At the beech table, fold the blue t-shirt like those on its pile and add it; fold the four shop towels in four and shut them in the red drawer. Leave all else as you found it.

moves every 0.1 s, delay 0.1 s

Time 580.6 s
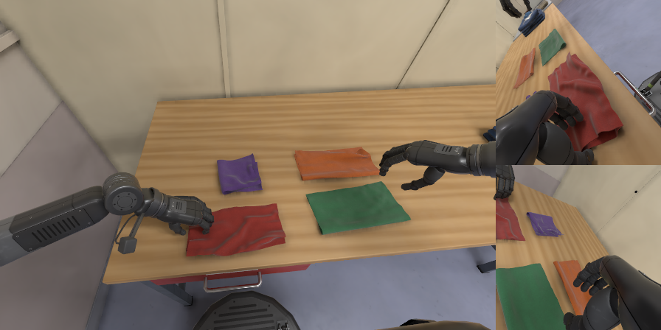C550 R590605326487598512429482568041t514519624i521575625m504575626r487576622l472578609e636551233 L462642308501600500401501486044t515483624i521424626m504424625r487423622l472421609e376585262 E494549

L500505500
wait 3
L499501500
L499503500
L499504500
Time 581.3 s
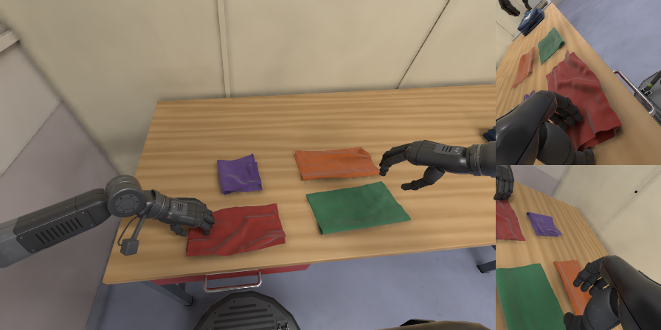C550 R590605326487598512429482568041t514519624i521575625m504575626r487576622l472578609e636551233 L463643308501600500401501486044t515483624i521424626m504424625r487423622l472421609e376586261 E494549

Li500499500
Lt501499500
L498503500
hold
Lt501497500i500501500m500501500r500502500l500502500
L498502500t501495500i500503500r500506500l500506500
L497503500t501489498i500506499m500503499r500506500l500506500
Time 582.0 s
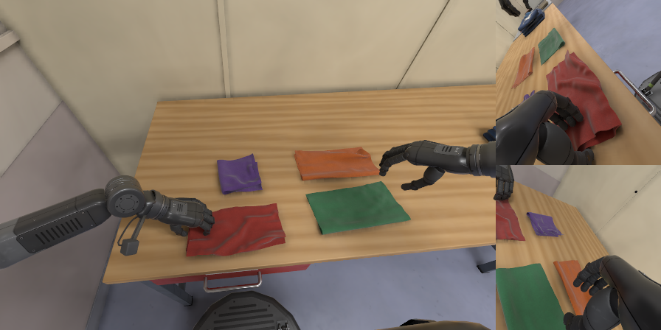C550 R590605326487598512429482568041t514519624i521575625m504575626r487576622l472578609e636551233 L463644308502600501401502486044t515483624i521424625m504424625r487424622l472422609e376586261 E494549

L496503500t501482496i500510498m500505499r500505500l500505500
L495502500t502478495i500512498m500507499r500503500l500503500
L495502500i500511498m500506499r500503500l500503500
L495502500t501489497i500508498m500506499r500504500l500504500
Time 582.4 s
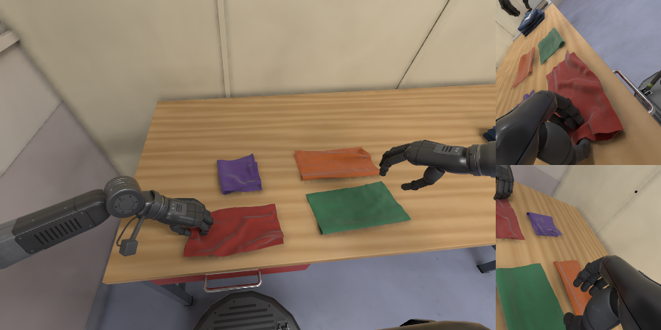C550 R590605326487598512429482568041t514519624i521575625m504575626r487576622l472578609e636551233 L462644308502600500401502486020t516466621i521433624m504429624r487430622l472428609e376585261 E494549

L496503500i500507499m500505500r500505500l500505500
L495503500t500496499m500505500r500505500l500505500
L495502500t500496499i500505500r500504500l500504500
L495503500t500495499i499505499m500504500r500504500l500504500
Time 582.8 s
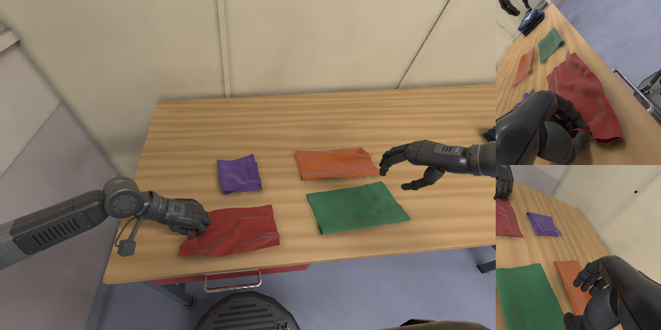C550 R590605326487598512429482568041t514519624i521575625m504575626r487576622l472578609e636551233 L461644308502600501401502486003t517456619i521440623m504436623r488435622l472433609e375585260 E494549

L495503500t500494499i499506499m500504500r500504500l500504500
L494504500t501494498
L494504500t501493498i500508499m500504500r500503500l500503500
L494504500t501493497i500509498r500503500l500503500
